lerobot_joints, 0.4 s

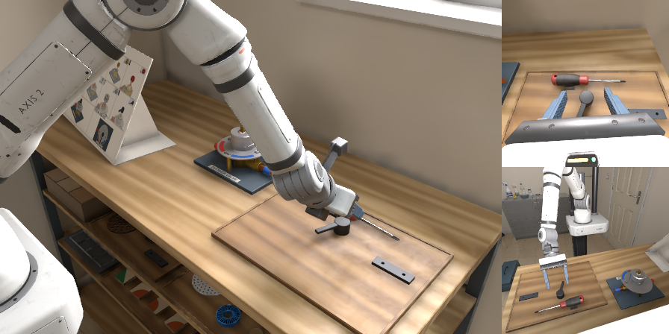R joints 32 43 108 114 28 35, 654 -261 80, 73 5 -69, 8 -100 1, 70. Torso joints 526. Base. Camera -15 -664 639, 61 60 -52, 70 -72 -1
{"j1.pos": 32.2, "j2.pos": 43.3, "j3.pos": 108.4, "j4.pos": 114.2, "j5.pos": 28.0, "j6.pos": 35.4, "grip.pos": 64, "t1.pos": 526.4, "forward.pos": 0.0, "left.pos": 0.0, "turn_left.pos": 0.0}

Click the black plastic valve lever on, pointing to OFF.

{"j1.pos": 31.6, "j2.pos": 46.8, "j3.pos": 106.3, "j4.pos": 116.5, "j5.pos": 28.2, "j6.pos": 33.4, "grip.pos": 42, "t1.pos": 526.4, "forward.pos": 0.1, "left.pos": 0.0, "turn_left.pos": 0.0}
